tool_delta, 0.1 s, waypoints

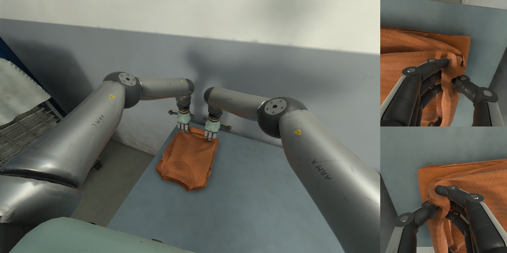R 123 600 511, 1 100 2, -38 2 -93, 3, tips 0 -11 144, 23 -4 143, 0 10 148, -23 0 146. L -29 596 571, 2 100 2, 37 -3 93, 5, tips 0 17 144, 23 0 145, 0 -6 147, -23 0 145. Base. Head 12 45. Camera 692, 0 71 71, 100 0 0

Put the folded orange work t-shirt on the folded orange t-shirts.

R500497503502500500497t500526484i500493496m500481491r500486492 L500502504499500500495t500474486i500510494m500518491r500511494 B500500500 E498499
